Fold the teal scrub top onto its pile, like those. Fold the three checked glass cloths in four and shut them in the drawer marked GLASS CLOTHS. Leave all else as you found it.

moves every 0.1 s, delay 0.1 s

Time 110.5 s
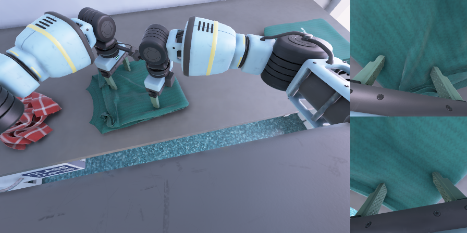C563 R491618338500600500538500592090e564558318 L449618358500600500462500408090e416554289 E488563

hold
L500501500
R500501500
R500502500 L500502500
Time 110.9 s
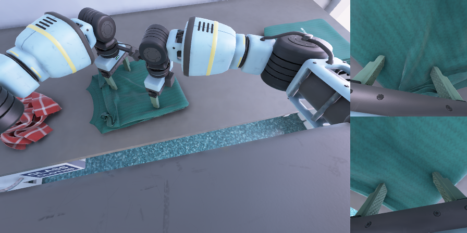C563 R491618338500600500538500592090e564558318 L449618358500600500462500408090e416554289 E488563

hold
R500502500 L500502500
hold
R500502500 L500502500
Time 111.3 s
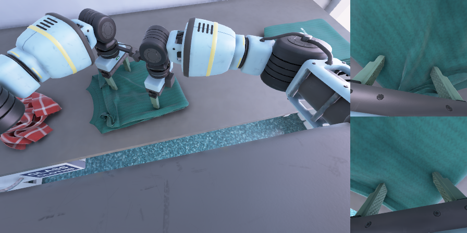C563 R491619338500600500538500592090e564559318 L449619358500600500462500408090e416555289 E488563

R500502500
R500502500
L500501500
R500501501
hold
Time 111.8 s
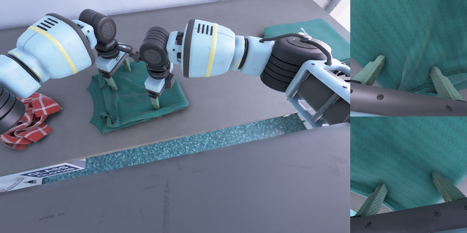C563 R491619338500600500538500592090e564559317 L449619358500600500462500408090e416555289 E488563

R500501500
hold
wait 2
R501501501500498500500 L500502499500498500500
R503501505500494500500 L499502495500494500500
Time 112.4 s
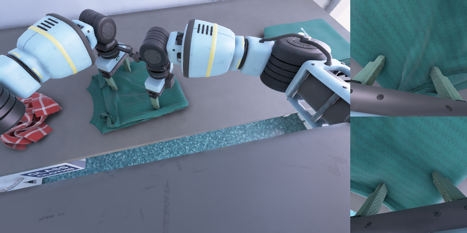C563 R491619339500600500538500592090e564559317 L449619358500600500462500407090e416555289 E488563

R505501508500490500500 L499501492500490500500
R505501509500488500500 L499501491500489500500
R505502510501488500500 L499502491500489500500
R505501510501489500500 L499502491499488500500
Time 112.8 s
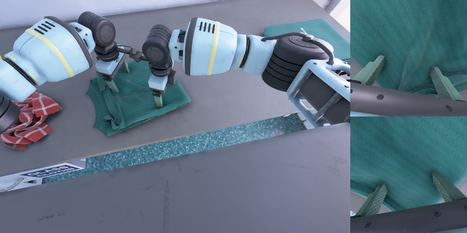C563 R493620342500600499524501597090e565559318 L449619355500600501476501403090e412556287 E488563

R505501509500489500500 L500501490499488500500
R504502510500489500500 L501501490500488500500
R503502510501488500500 L500502490500488500500
R502501509501488500500 L501502490499489500500
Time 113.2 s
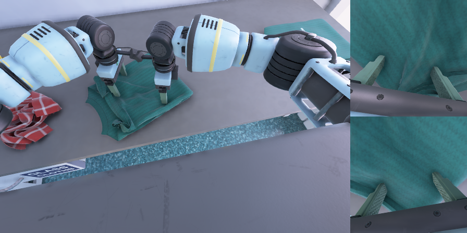C563 R495620346500600500507501600090e566558318 L449619351500600501494501400090e408557285 E488563

R502501509500489500500 L502502490499489500500
R502502509500489500500 L502502490499488500500
R501501510501488500500 L502502490499488500500
R500501509501488500500 L502502490500488500500
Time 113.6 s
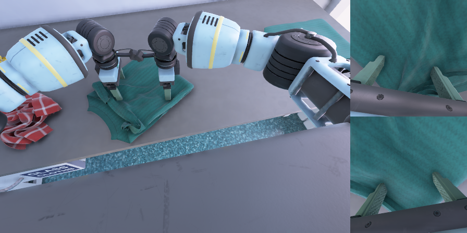C563 R496620350500600499489501599090e565557318 L449619347500600500511500401090e406559283 E488563

R500502509501489500500 L502502490500488500500
R500501509501489500500 L503502489499488499500
R499501509501488500500 L504502489499489499500
R498502509501488500500 L504502489499489500500
